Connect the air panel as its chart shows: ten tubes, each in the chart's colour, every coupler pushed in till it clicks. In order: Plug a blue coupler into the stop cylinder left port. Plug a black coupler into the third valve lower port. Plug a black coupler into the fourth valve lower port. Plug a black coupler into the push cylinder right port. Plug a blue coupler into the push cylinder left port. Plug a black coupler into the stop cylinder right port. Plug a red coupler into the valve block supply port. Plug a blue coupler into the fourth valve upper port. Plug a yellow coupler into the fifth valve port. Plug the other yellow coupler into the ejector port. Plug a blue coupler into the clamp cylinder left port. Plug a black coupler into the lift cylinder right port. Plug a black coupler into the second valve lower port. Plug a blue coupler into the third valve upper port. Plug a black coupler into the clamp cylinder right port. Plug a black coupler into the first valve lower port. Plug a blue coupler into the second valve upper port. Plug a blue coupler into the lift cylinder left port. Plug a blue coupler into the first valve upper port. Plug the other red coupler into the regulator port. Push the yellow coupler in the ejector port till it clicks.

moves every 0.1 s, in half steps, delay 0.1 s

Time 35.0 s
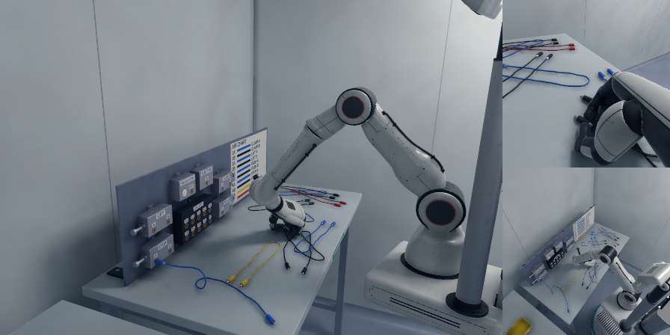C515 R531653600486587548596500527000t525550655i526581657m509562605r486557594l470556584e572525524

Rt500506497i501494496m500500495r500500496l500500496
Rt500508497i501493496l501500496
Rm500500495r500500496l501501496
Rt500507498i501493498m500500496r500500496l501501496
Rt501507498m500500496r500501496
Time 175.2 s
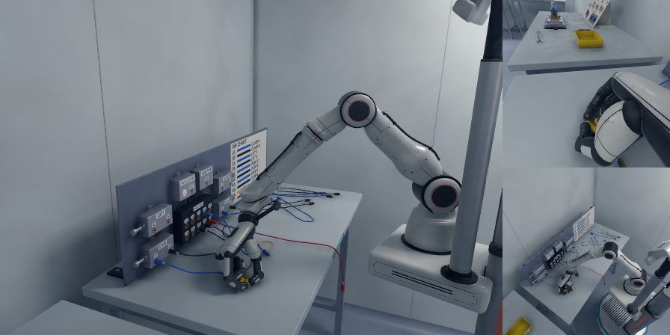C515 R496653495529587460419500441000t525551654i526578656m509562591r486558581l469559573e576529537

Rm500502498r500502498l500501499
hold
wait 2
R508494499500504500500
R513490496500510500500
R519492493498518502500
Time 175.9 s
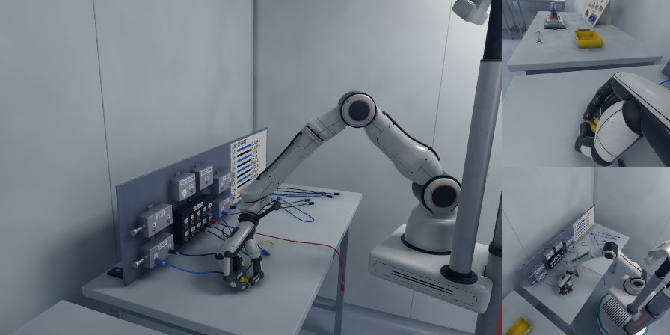C515 R496652495528587459418500443000t525552653i526577656m509564589r486560580l469560572e578527536

R526494490498526502500t500506498i501493497r499501499
R535496486500534500500
R539496484502538500500t500506498
R537498486502536500500t500507498i501492496
R530500489500530500500
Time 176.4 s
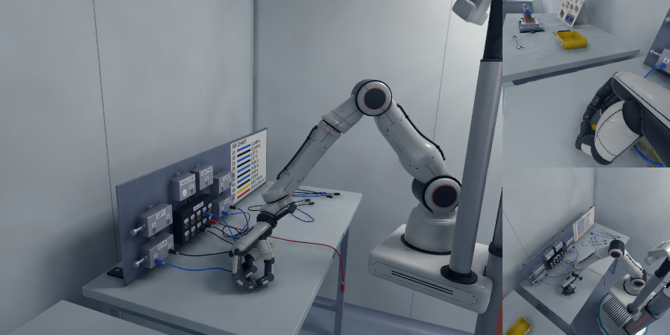C515 R503651491515587452405500470000t525554653i526576656m509564589r485561579l469560572e590517532

R522504492500518500500
R515508496500510500500
R506508499500504498500t501507497i501494498
hold
R504506501
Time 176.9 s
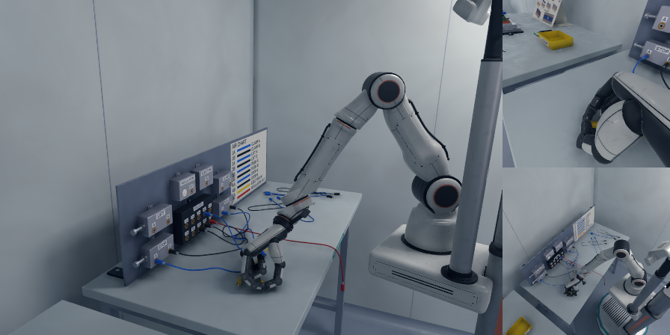C515 R506652490508587451401500483000t524556653i527572654m509564589r485561579l469560572e593514531

R504506501500500500500
hold
hold
R502502500
R502498500t501502499i500500499m500500503r500499502l501499502
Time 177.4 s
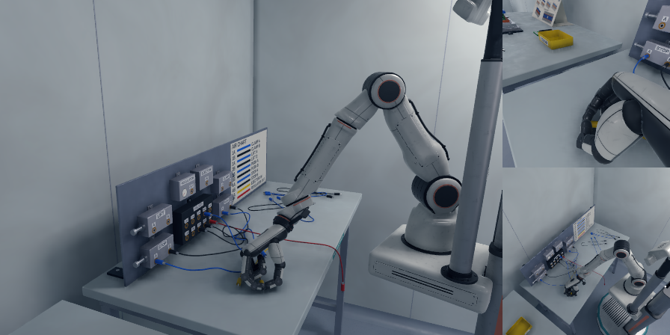C515 R507652490508587451401500483000t524556653i527572654m509564589r485561579l469560572e593514530

R502496500t500494501i498510501m500499506r500498505l501497507
Rt500488502i498516502m500496512r500497511l501498507
R502494500t500488502i498516502m500498512r500498507l500498505
R502490500i499510501
R502484500t500497500i499503500m500500503r500500503l500500502
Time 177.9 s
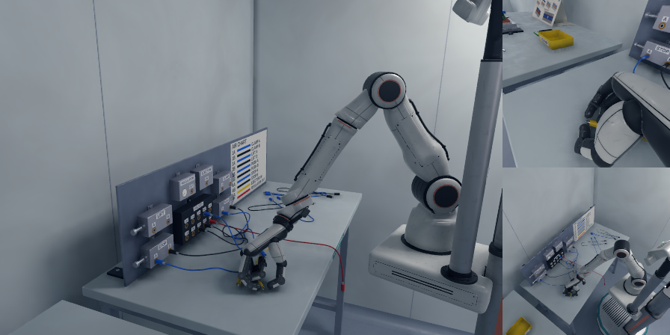C515 R507651490508587451401500483009t524545655i525589656m509561602r486557589l469557580e594514530

R501478504m500501502l501500502
R499472518i500499500r500500503l501500502
R497470532r500500503l501500502
R495470538r500500502l500500502
R495472538l500499502
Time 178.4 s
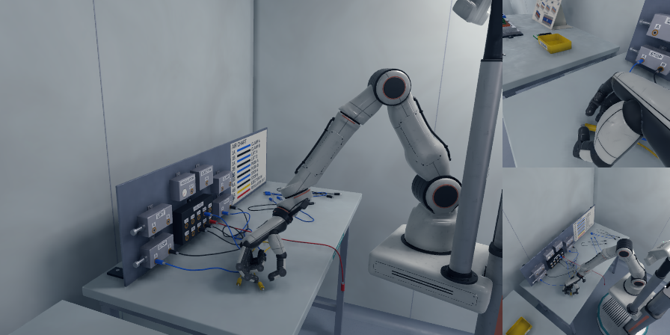C515 R506645494508587451401500483012t524543655i525590656m509562605r486557593l470556583e598511533

R498482524
Rl501499501
hold
hold
hold
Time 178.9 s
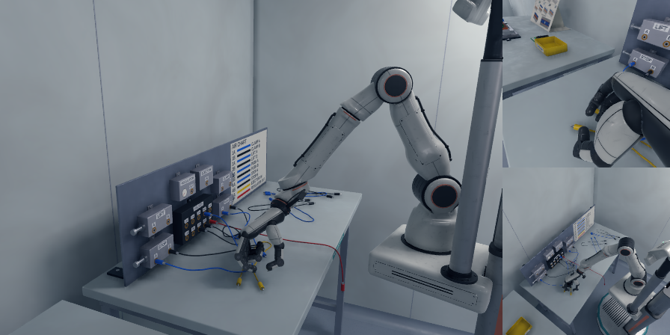C515 R505642498508587451401500483012t524543655i525590656m509562605r486557594l470555585e599511534

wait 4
R490494508500500502500
R476488520
R462484530500500502500
R453484537500502502500
R450494540
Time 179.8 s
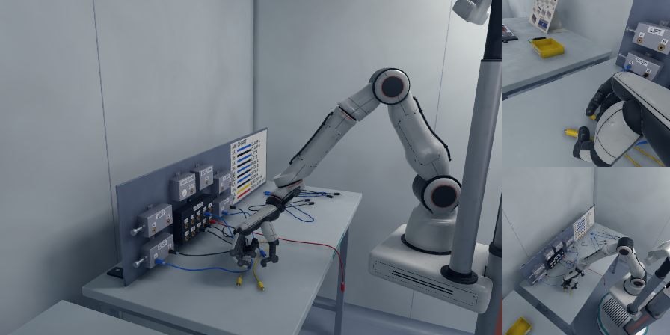C515 R499640503507587451401499483012t524543655i525590656m509562605r486557594l470555585e596513536

R450504540500502500500
R460514532500504498500
R474518522
R488512510
hold
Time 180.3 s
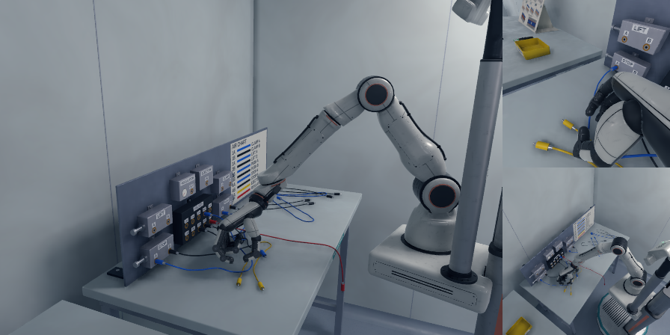C515 R488643511508587450401500485012t524543655i525590656m509562605r486557594l470555585e588518539

hold
R504498499500502500500
hold
hold
R505500483
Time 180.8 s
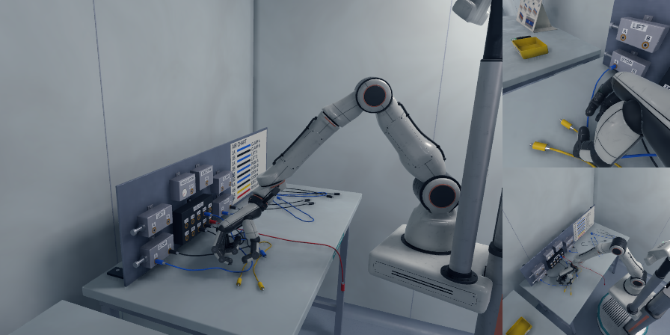C515 R487643511507587450401500486012t524543655i525590656m509562605r486557594l470555585e588518539

R508504465500498500500
R509510459502496500500
R508518463
R507522473500498500500
R505524485
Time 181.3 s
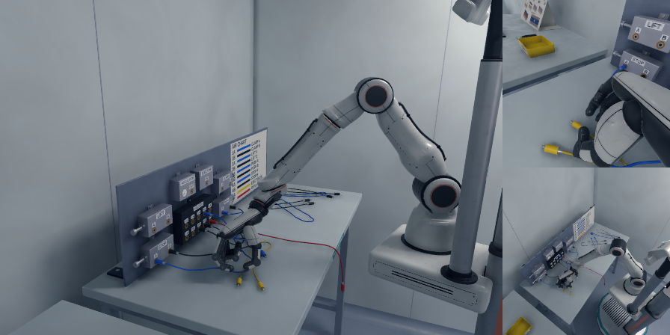C515 R489647503508587451401500484012t524543655i525590656m509562605r486557594l470555585e587519536

R503524494498498502500
R504522499
R502516500
R502512500t500503500i500497500
Rt500505500i500495500
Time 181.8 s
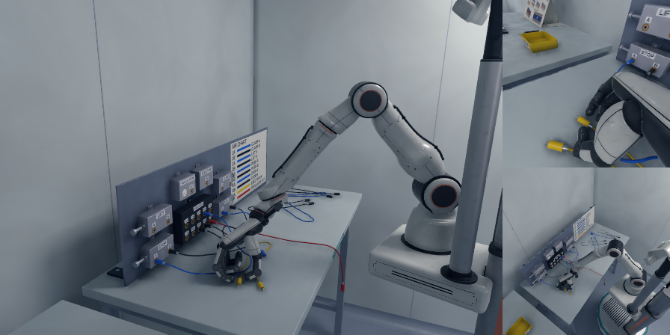C515 R489653501509587451402500482012t524543655i525590656m509562605r486557594l470555585e583522536

hold
Rt499503500i500495500
Rt499502500i500495500
Rt499502500i500495500
Rt500503500i501495500
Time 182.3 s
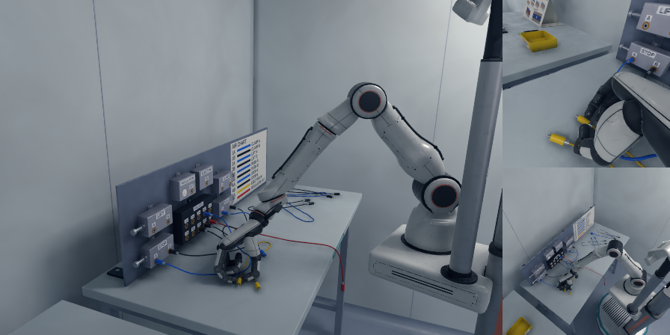C515 R489653501509587451402500483003t525548655i525583657m509562605r486557594l470555585e583522536

Rt500504500i501495500
Rt499501499i500498499
Rt500505498i501495497m500500497r500500497l500501497
Rt500508496i501491495m500499495r500500496l501500496
Rt501509497i502491496r500500496l501501496
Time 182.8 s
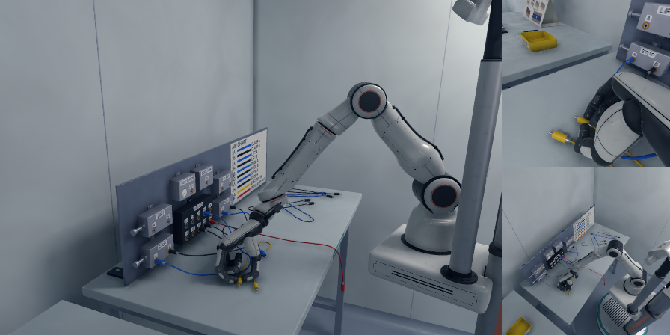C515 R489653501509587451402500483000t525550654i526579656m509562603r486557592l470556583e583522536

Rm500500495r500500496l501501496
Rt501508497m500500495r500500496l501501496
Rt501509497i501492496m500500496r500501496
Rm500500496r500501496l500501497
Rm500500496r500501496l500501497
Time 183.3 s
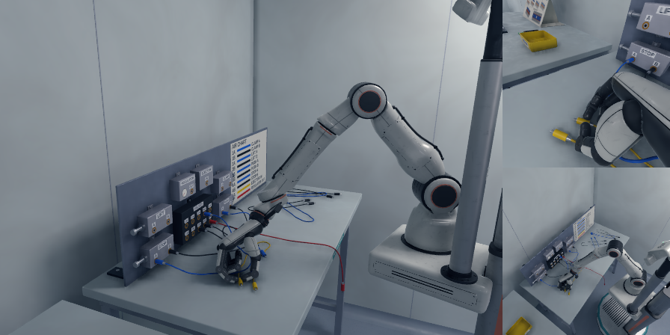C515 R489653501509587451402500483000t525551654i527578656m509561596r486557586l470557577e583522536

Rm500500496r500501496l500501497
Rm500501496r500501497l500501497
hold
Rm500502498r499502498l500501499
R502498500t501511496i502490495
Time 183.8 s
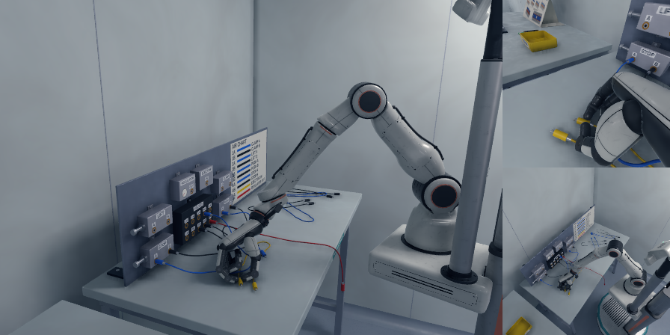C515 R489653501509587451402500483000t524551654i526578656m510563590r486559581l469559573e583522536

R502488498t502516493i503485492m500501500r499502499
R501472496500502500500t502517492i503483491
R498454486497506504500t502514494i502486493r500501499
R497442471495510505500t502511495i500489494m500500499l500500499
R494432454495516507500t502513494i500487493r500501499
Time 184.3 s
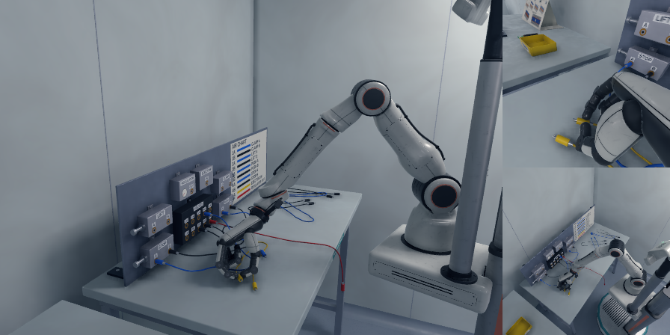C515 R488646499506586449401498486000t524552655i528577657m509564589r486561580l469559572e588517534

R490424439492520509500t503515493i502485492
R492412432490524510500t503517492i503484491l501500500
R492406432488528508500t503519490i503482489
R493398434489530506500t503519490
R496394438489530504500
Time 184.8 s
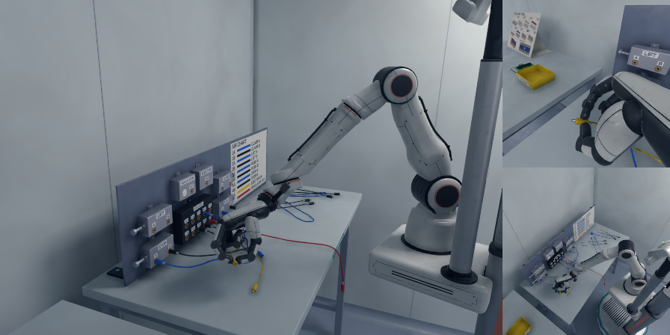C515 R484623481487581443401491509000t523552655i531577658m510564588r486561579l469559572e605508525

R502388452489530502500
R505384462491530503500
R508388477492528501500
R511402486492524501500
R511398496492526501500
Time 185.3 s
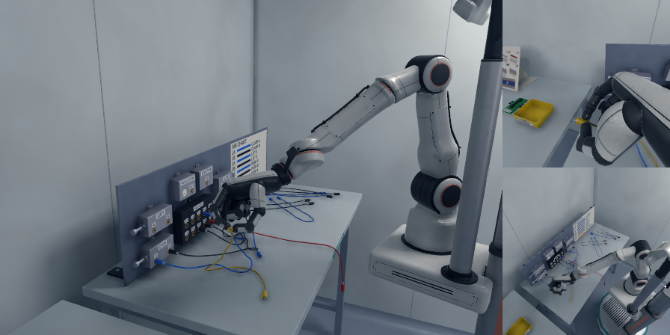C515 R484592471469575442408491538000t523552655i529577657m510564588r486561579l469559572e626502525

R512390502491528503500
R514380513491530503500
R516380523490530500500
R517384533488530498500
R516392547488528498500
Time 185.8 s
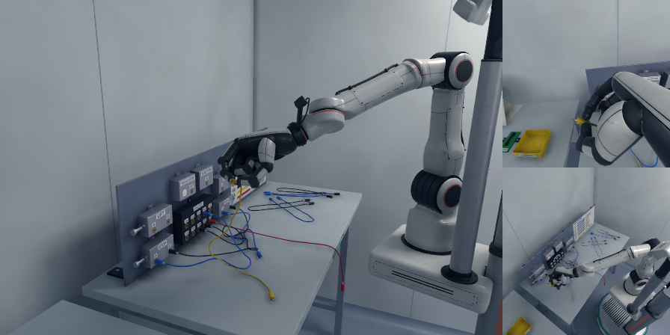C515 R487561474452569446422495563000t523552655i529577657m510564588r486561579l469559572e641500529

R513400565489530496500
R510410583489532494500
R506428596489532494500
R502448606489532494500
R496472607491530494500
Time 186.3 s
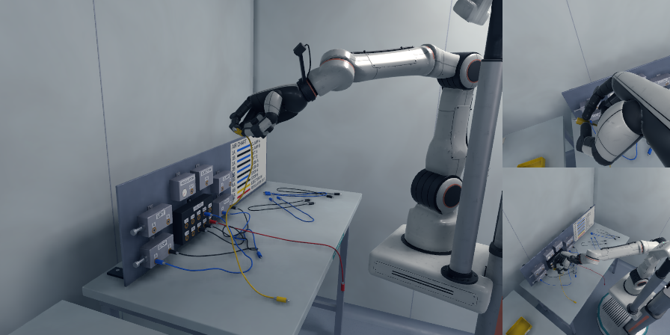C515 R490538495440566454444507583000t523552655i529577657m510564588r486561579l469559572e648501531

R487496609491530492500
R481522610492532490500
R477540610493532491500
R474554605495530493500
R474566603493528493500
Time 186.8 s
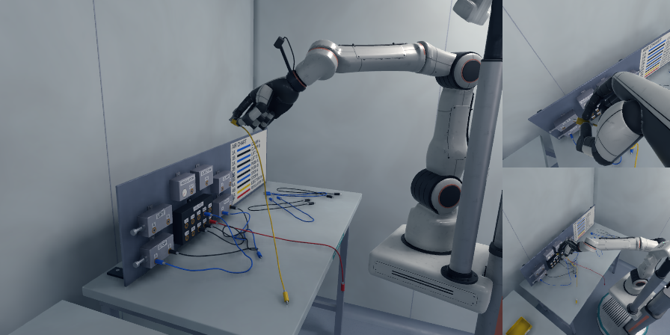C515 R485542524434567465470520593000t523552655i529577657m510564588r486561579l469559572e642500529

R475578597493526491500
R478582592493526491500
R481590586493526491500
R486596581493526491500
R489600573493526491500
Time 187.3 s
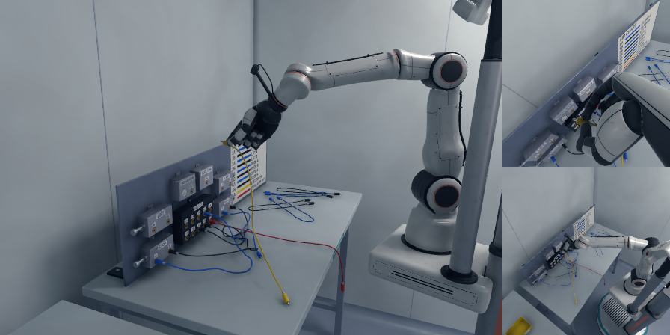C515 R479564548434570474494529595000t523552655i529577657m510564588r486561579l469559572e629501530

R492606570492524488500
R495606564492524488500
R498608560492524490500
R499608555492522490500
R501610555492522490500
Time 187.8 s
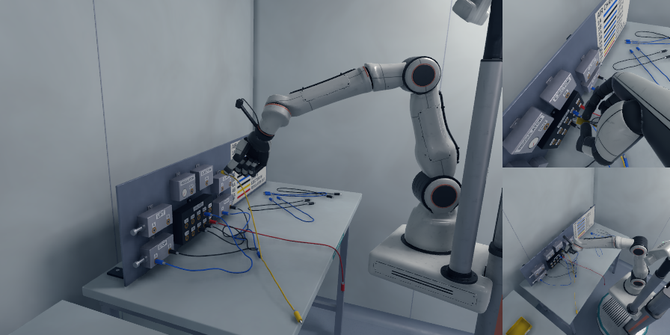C515 R477594565436575482518538591000t523552655i529577657m510564588r486561579l469559572e612505533

R501608551493520493500
R504602547493518493500
R499590540493516493500
R488576532497512495500
R482560523
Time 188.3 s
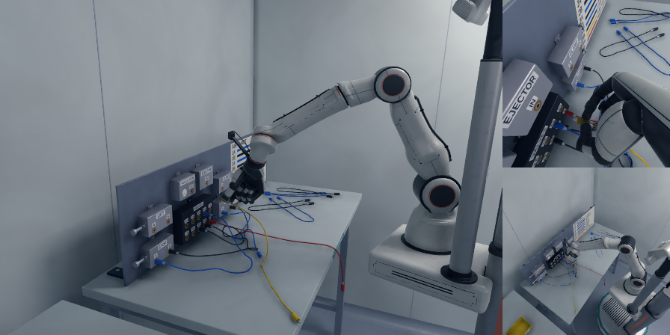C515 R476622578439578486536543583000t523552655i529577657m510564588r486561579l469559572e596513539

R483542515500502500500
R488522510
hold
R502498500t503517492i501484490
Rt503512494i500488492r500501499
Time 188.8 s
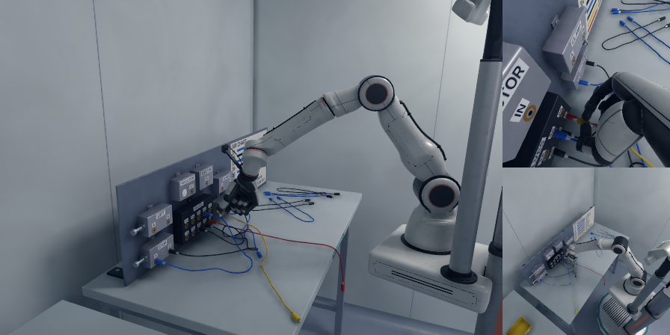C515 R472630581439578487537543582000t523552655i528577657m510564588r486561579l469559572e590517540

Rt502509496i500491495
Ri502491495
R500498502t502509496
R495498507498500498500
R490498510497500493500
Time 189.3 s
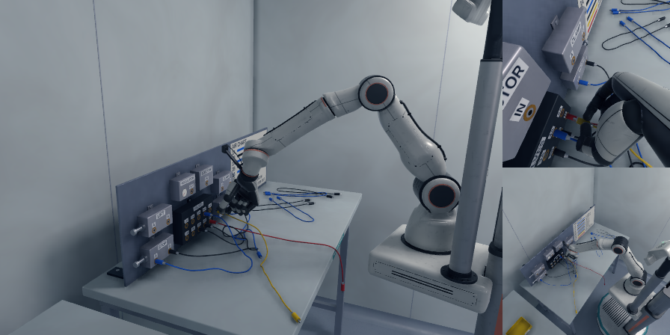C515 R472630581439578487537542582000t523552655i526577657m510564588r486562579l469559572e590517541

R486498512497500491500t501509496
R483498513497500491500
R486498512497500493500i502490494
R488498510497500495500t502511495i502489493r500499500
R493498507t502512495i502488493
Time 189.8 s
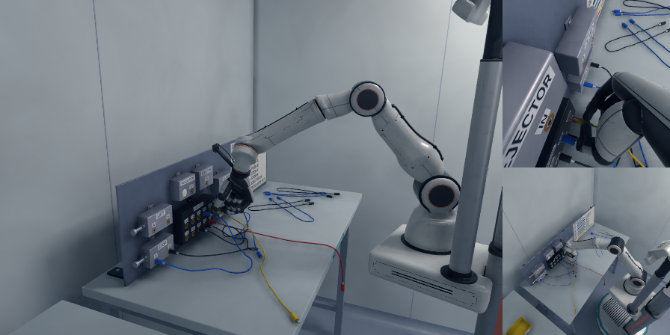C515 R467631584445582485541542581000t523552655i527577657m510564588r486562579l469559572e584522543

R497498504t501509496i501490494
R500496502t501510496i502489494
R498496502t501509496i502490494
R497496504
R498494502t501510496i502489494
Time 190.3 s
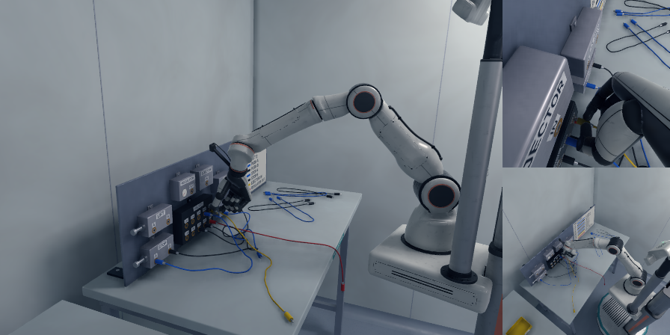C515 R466631585446583484541542581000t522552655i526577657m510564588r486561579l469559572e583523543

Rt502512495i503487493
Rt502513493i503486491
Rt502515493i503484490
Rt503517492i503482489
Rt503518491i504481488
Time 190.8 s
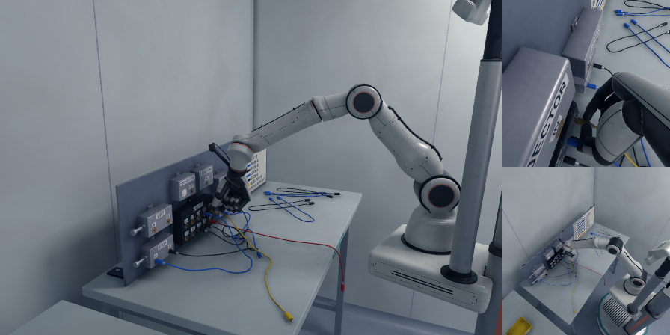C515 R466630585446583485541542581000t522552655i526577658m510564588r486561579l469559572e583523543

hold
R500496502
R498494502
hold
R496492501
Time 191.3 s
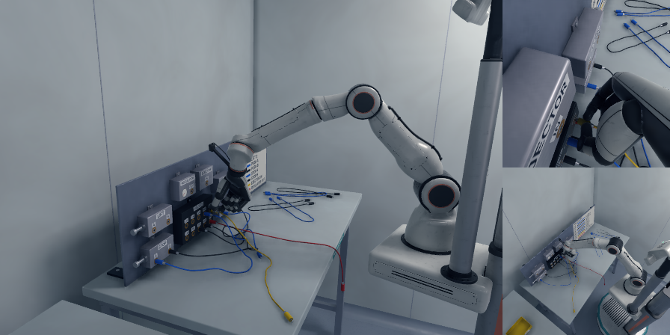C515 R466630585446583485541542581000t522552655i526577658m510564588r486561579l469559572e583523543

R494492501
R494492501
R494490501
R493490503
R491490503
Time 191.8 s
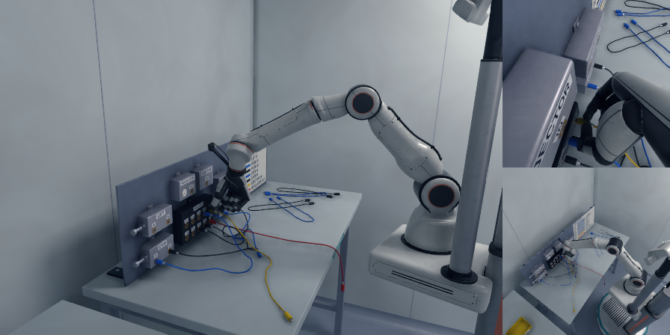C515 R465630585446583485542542581000t522553655i526578658m510564588r486561579l469559572e582524544

hold
R489492502
R489492502
R489490502
R487490504
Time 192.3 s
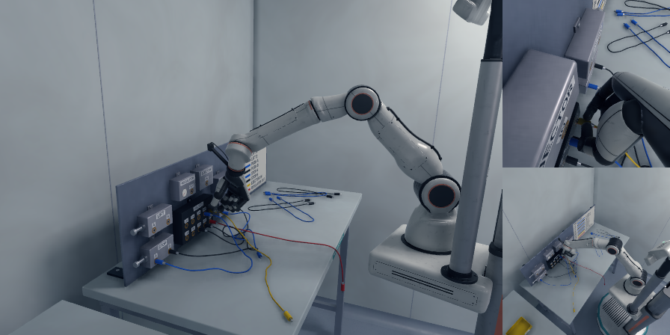C515 R465630585446583485542542580000t521553655i526578658m510564588r486561579l469559572e582524544

hold
R489492502t503517492i504480487
hold
R489492502
hold
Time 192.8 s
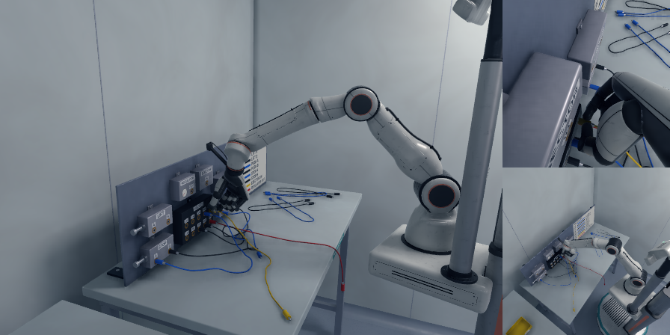C515 R464630586446583485542542580000t520553654i527578658m510564588r486561579l469559572e581525544

hold
R496494501t503513494i502484490
R500496500500500500500t501505498i501493497
R502498500t501500500i501500500
Rt501499500i501501500
R502498498t500498500i500502500
